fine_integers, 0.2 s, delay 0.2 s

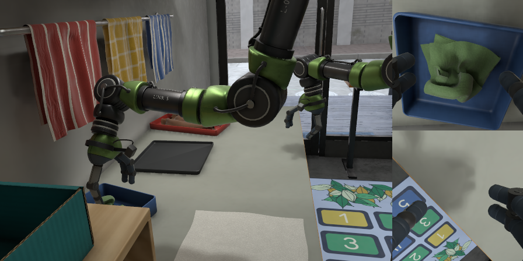R 359 -302 80, 37 0 -93, 93 1 37, 65, tips 0 -42 145, 12 41 147, -12 41 147. L 494 414 113, 2 -9 -100, -25 97 -9, 90, tips 0 54 145, 12 -53 147, -12 -53 147. Base. Camera -180 815 515, 65 -68 -33, -74 -67 -6
35859,-30216,7999,20065,20188,3916,6542,0,-4193,14542,1151,4062,14651,-1152,4057,14661,49353,41449,11328,-3885,31004,-1383,8979,0,5418,14547,1152,-5255,14688,-1152,-5286,14693,0,0,0

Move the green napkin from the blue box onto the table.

35880,-30226,7989,20068,20189,3919,6571,0,-4173,14544,1152,4069,14654,-1152,4094,14663,50583,41108,10085,-3898,31103,-1120,7522,0,4224,14546,1152,-4166,14687,-1152,-4193,14692,1,-10,0
